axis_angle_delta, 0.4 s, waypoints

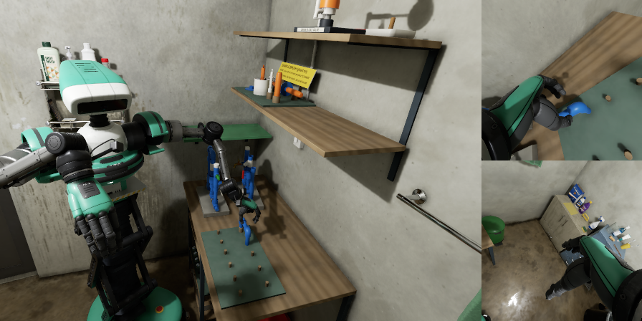R 536 -206 501, 0 0 -100, 100 0 0, 96, tips 15 -12 123, 21 106 124, 4 106 125, -13 107 122, -28 104 102. L 428 452 140, 0 1 -100, -48 -88 0, 47, tips 15 -16 124, 24 -78 125, 7 -78 125, -10 -40 66, -21 -39 59. Base. Camera 1086 -368 939, -61 68 -42, 72 69 7

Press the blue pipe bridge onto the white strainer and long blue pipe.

right position: 0.0 0.0 0.0
left position: 0.2 -0.5 -4.2; gripper: 3.1; thumb: -0.1 -0.7 0.0; index: 0.0 1.1 0.0; middle: 0.0 1.1 0.0; ring: 0.0 0.0 0.0; little: 0.0 0.0 0.0
base: 0.0 0.0 0.0
